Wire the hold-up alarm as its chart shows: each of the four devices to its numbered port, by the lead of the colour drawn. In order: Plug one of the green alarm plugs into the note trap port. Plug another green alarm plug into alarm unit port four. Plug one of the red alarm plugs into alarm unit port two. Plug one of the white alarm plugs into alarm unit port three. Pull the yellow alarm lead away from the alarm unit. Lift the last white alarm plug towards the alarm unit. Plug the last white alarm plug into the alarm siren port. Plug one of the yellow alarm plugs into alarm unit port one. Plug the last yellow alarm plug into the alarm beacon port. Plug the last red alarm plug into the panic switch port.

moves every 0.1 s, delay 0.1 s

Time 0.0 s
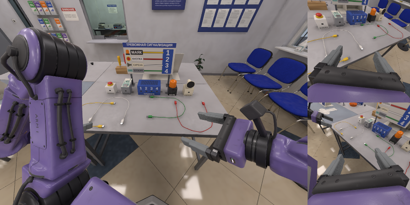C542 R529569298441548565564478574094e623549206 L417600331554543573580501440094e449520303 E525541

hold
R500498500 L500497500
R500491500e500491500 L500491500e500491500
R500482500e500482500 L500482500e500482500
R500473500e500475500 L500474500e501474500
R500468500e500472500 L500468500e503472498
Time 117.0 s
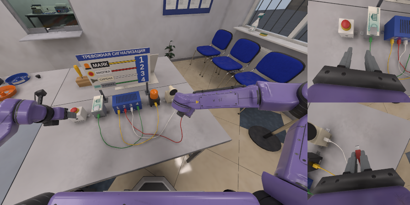C549 R548630342534587537574500433014e598546290 L390615325492586550599500515040e367582220 E500549

B500500518
B500500529
L498500499 B500500539
B500500548
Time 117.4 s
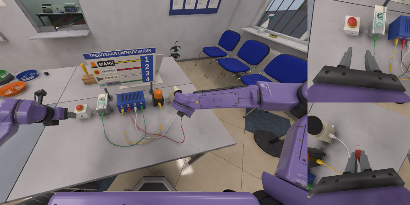C549 R548630342534587537574500433014e599546288 L390615325492586550599500515040e366582222 E500549

R499500500 B500500555
R499500500 B500500562
L500500499 B500500569
B500500574
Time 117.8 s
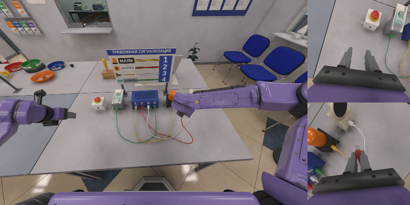C549 R548630342534587537574500433014e600546287 L390615325492586550599500515040e367582223 E500549

R499499500 B500500578
B500500581
R499500500500499500500 L500500499 B500500583
B500500584
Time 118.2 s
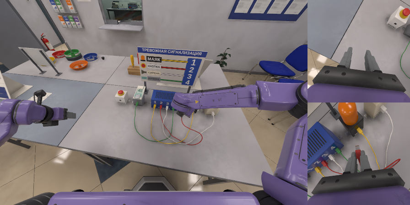C549 R548630342534587537574500433014e600546287 L390615325492586550599500515040e367582224 E500549

B500500583
B500500581
B500500578
B500500574
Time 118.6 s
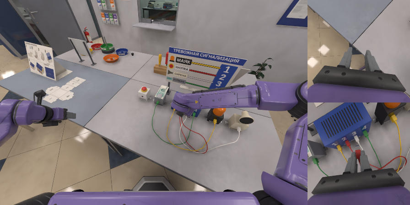C549 R548630342534587537574500433014e598546290 L390615325492586550599500515040e367582220 E500549

B500500569
R501499499 B500500562
B500500554
L501499501 B500500546
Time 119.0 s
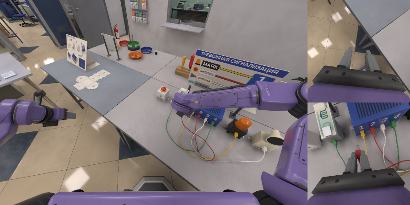C549 R548630342534587537574500433014e600546288 L390615325493586550599500515040e367582222 E500549

R501500500 B500500538
B500500529
R501500500 L501500501 B500500519
R502500500
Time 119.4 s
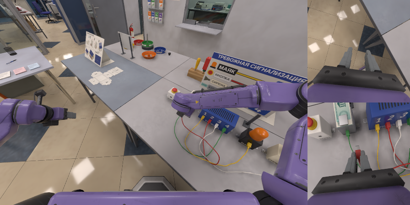C549 R548630342534587537574500433014e599546289 L390615325492586550599500515040e367582221 E500549

R502500500500501500500
hold
hold
L500500500
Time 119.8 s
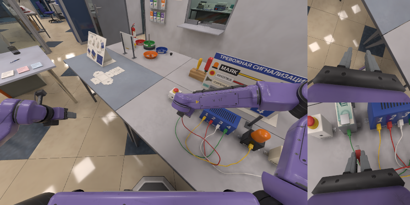C549 R548630342534587537574500433014e598546290 L390615325492586550599500515040e366582220 E500549

hold
hold
hold
R496501506
R490503513
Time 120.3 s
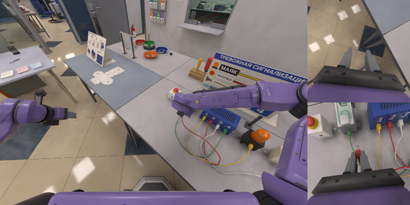C549 R548630342534587537574500433014e598546290 L390615325492586550599500515040e366582220 E500549

R478505527
R468508539
R461509547
R460511550
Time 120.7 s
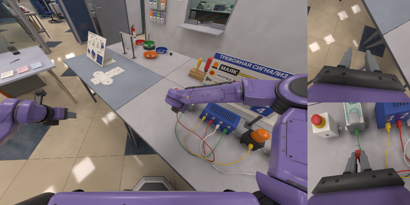C549 R541632351535587536574499432014e591548295 L390615325492586550599500515040e366582220 E500549

R461512552501500501500
R466516552
R474522553
R485528552501500501500
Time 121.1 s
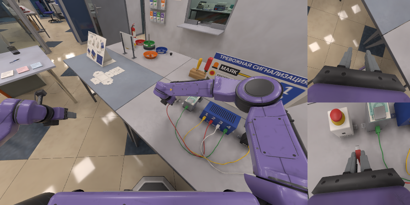C549 R528637369535587536573499432014e574556304 L390615325492586550599500515040e367582220 E500549

R498531544
R508529533
R511522521
R510515513
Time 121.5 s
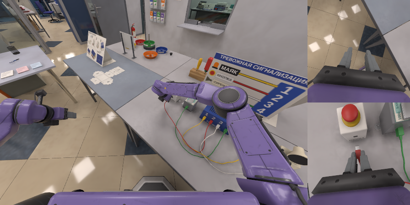C549 R527647383534587536573499432014e563568307 L390615325492586550599500515040e367582220 E500549

R506508506501500500500
R503503503
hold
hold
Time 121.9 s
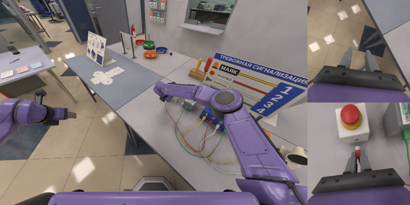C549 R529650386534587537573500432014e563571308 L390615325492586550599500515040e367582220 E500549

hold
R501500501
R503501502
R504501504
R505501505
R505501505
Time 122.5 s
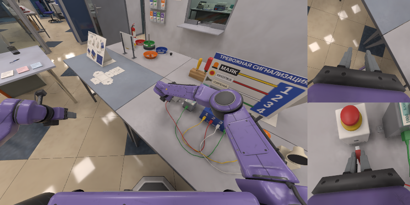C549 R530650386534587537573500432014e563571308 L390615325492586550599500515040e367582220 E500549

R505501505
R505500505
R505500506
R505500505
